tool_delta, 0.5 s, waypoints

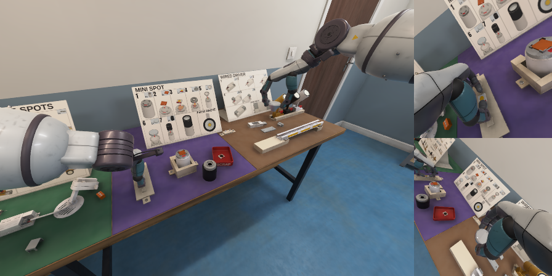R 284 226 600, 1 100 0, -82 1 58, 41, tips 22 27 153, 33 89 154, 9 89 154. L -252 446 390, 0 100 0, 45 0 -89, 12, tips 24 -35 133, 26 -81 135, 8 -54 93. Base. Camera 1261, 0 56 83, 100 0 0

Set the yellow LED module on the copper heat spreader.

R500500500500501500485t501510498i499495499m500496498 L500500500500500500493t500498500i500506501m500500500 B500500500
